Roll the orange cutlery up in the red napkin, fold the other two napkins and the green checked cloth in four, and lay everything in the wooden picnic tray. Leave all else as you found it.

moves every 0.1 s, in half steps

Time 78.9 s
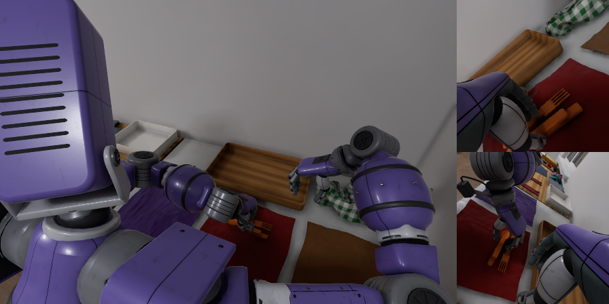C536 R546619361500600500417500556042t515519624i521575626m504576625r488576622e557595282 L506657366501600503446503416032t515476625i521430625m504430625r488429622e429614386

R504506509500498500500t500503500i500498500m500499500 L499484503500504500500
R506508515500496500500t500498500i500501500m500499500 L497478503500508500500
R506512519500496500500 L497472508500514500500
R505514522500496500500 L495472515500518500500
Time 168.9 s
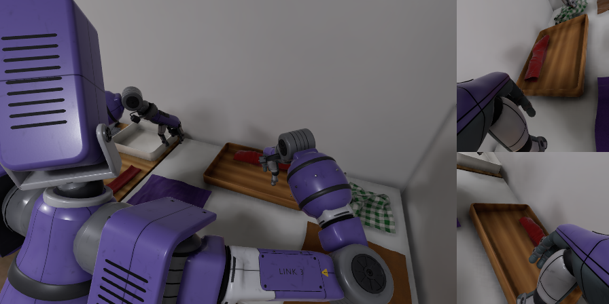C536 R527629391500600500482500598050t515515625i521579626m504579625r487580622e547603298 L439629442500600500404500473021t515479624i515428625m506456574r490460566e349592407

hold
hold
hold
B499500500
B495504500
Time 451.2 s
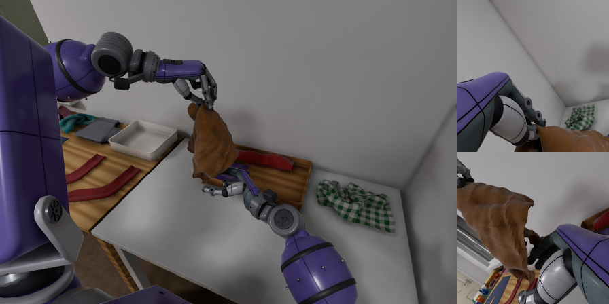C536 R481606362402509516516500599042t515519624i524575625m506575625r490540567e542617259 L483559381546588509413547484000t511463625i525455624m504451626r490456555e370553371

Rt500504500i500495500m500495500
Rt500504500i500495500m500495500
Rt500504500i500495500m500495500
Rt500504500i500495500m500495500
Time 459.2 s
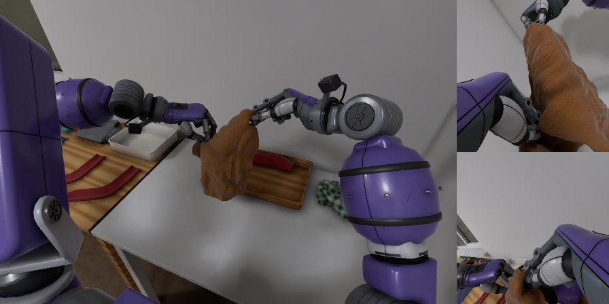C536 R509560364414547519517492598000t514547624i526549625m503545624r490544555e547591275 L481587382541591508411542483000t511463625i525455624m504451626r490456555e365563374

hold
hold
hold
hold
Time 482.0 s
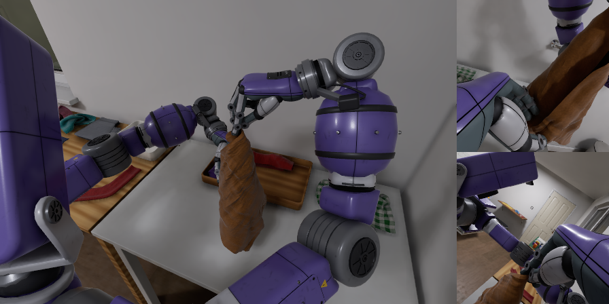C536 R500557349454588507413453515000t513549624i525549625m503546625r490544555e537584302 L494604361483557420402500521031t515476625i523430625m506430625r490460566e415589372

L498502496
L499502498
hold
hold
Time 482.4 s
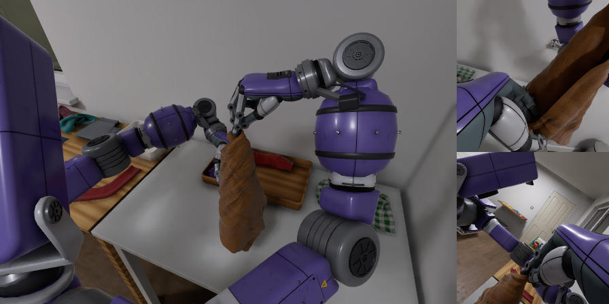C536 R500557349454588507413453515000t513549624i525549625m503546625r490544555e537584302 L494605361483557420402500521031t515476625i523430625m506430625r490460566e415590373

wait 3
L499500498
L500500496
L500500496
L500500496
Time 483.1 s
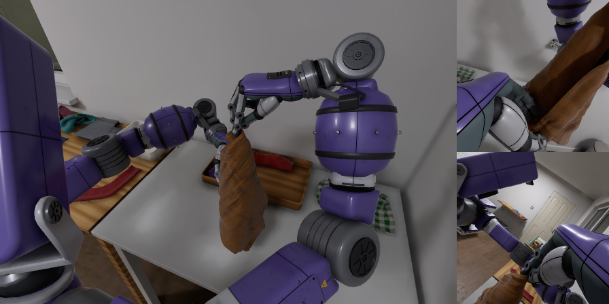C536 R500557349454588507413453515000t513549624i525549625m503546625r490544555e537584302 L494605360483557420402500521031t515476625i523430625m506430625r490460566e414590373

L500502494
L500502494
L500502494
hold
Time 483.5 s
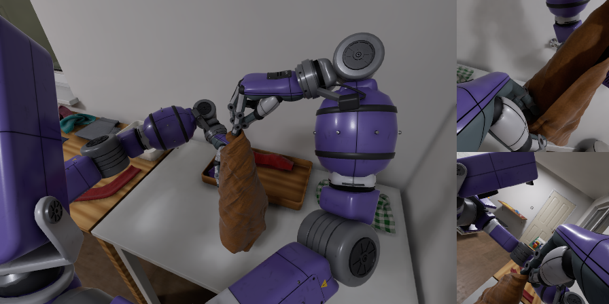C536 R500557349454588507413453515000t513549624i525549625m503546625r490544555e537584302 L494605359483557420402500521031t515476625i523430625m506430625r490460566e413591373

hold
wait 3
Lt500494500i500503500m500505500
Li500504500
Lt500494500i500504500m500505500
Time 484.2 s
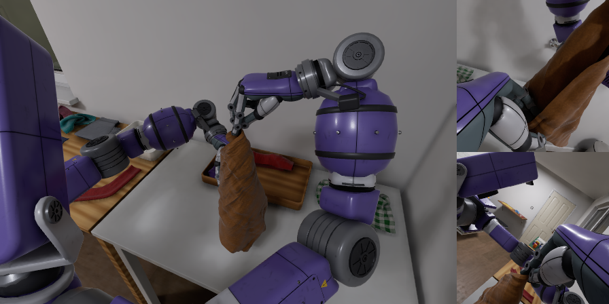C536 R500557349454588507413453515000t513549624i525549625m503546625r490544555e537584302 L494605359483557420402500521027t515473625i523431625m506432626r490460566e413591373

Lt500495500i500504501m500505500
Lt500496500i500504500m500505500
Lt499495500i500505500m500505500
Lt499495500i500506500m500506500
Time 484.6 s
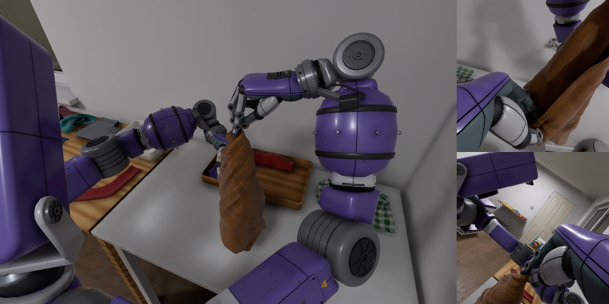C536 R500557349454588507413453515000t513549624i525549625m503546625r490544555e537584302 L494605359483557420402500521013t515467625i523437625m506440626r490460566e413591373

Lt500495500i500505500m500506500
Lt500495500i500506500m500506500
Lt500495500i500506500m500506500
Lt500495500i500506500m500506500
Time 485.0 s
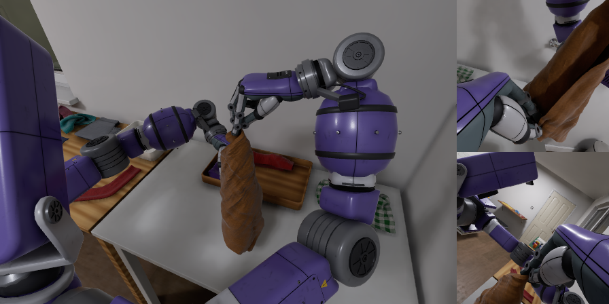C536 R500557349454588507413453515000t513549624i525549625m503546625r490544555e537584302 L494605359483557420402500521000t515460625i524444626m506447626r490460566e413591373

Lt500494500i500506500m500506500
Lt500493499i500507499m500506499
Li500503499m500504498
Lt501487496i498506498m499508496r500500499
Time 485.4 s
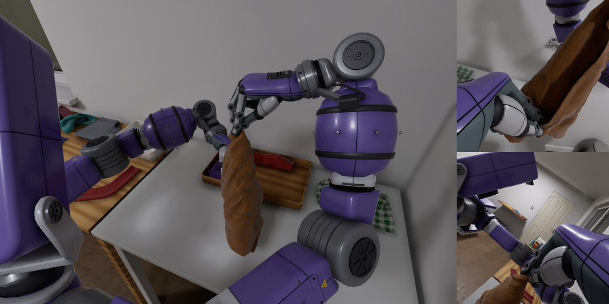C536 R500557349454588507413453515000t513549624i525549625m503546625r490544555e537584302 L494605359483557420402500521000t515460626i524450626m507449627r490460566e413591373

Lt502480493i497508497m499511494r500500497
Lt502477491i497509496m498512493
Lr500500497
Lr500500497
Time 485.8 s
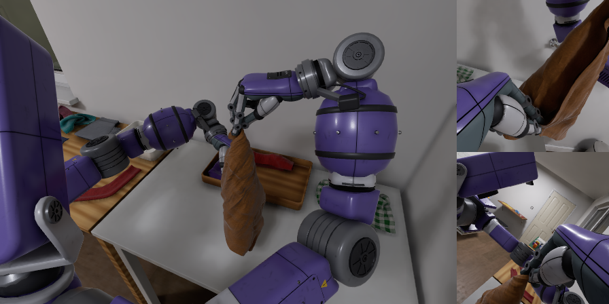C536 R500557349454588507413453515000t513549624i525549625m503546625r490544555e537584302 L494605359483557420402500521000t514457625i524449626m502452625r490460563e413591373

hold
Lm503508496r500500497
hold
Lr500499497
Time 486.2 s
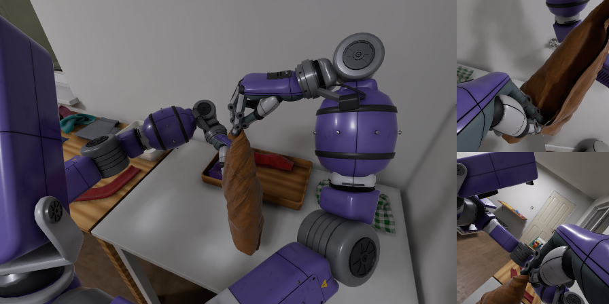C536 R500557349454588507413453515000t513549624i525549625m503546625r490544555e537584302 L494605359483557420402500521000t515456625i524449626m506452626r490460559e413591373

Lm499509495
hold
Lr500499499
hold
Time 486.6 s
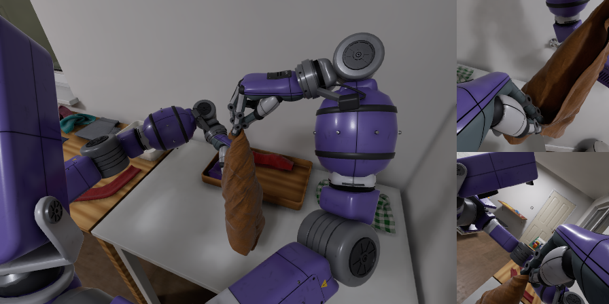C536 R500557349454588507413453515000t513549624i525549625m503546625r490544555e537584302 L494605359483557420402500521000t515456625i524448626m505453626r490459557e413591373

Lr499499499
Lr499499499
hold
hold
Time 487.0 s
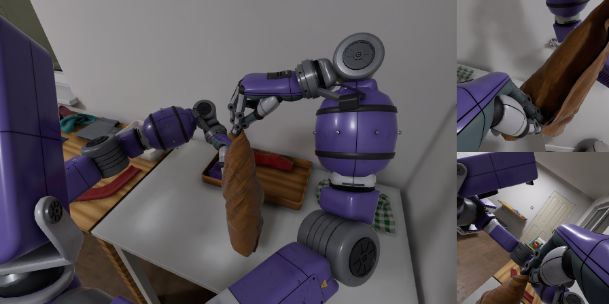C536 R500557349454588507413453515000t513549624i525549625m503546625r490544555e537584302 L494605359483557420402500521000t515456625i524448626m505453626r489457556e413591373

hold
hold
hold
hold
